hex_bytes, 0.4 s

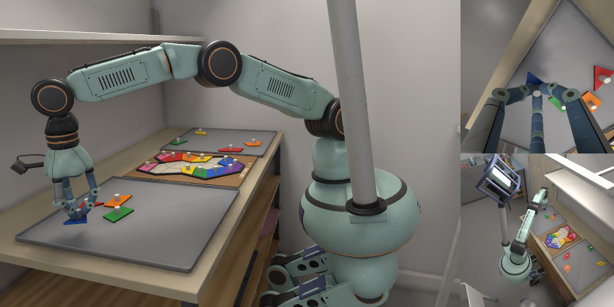R -353 331 616, -1 100 -1, 19 1 98, 8, tips 0 -13 146, 11 6 146, -10 6 147. Base. Camera 404, -1 33 95, 100 4 0

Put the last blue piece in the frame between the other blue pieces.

70BA127C07E482C54EFFF800800800800800800800800800800800800
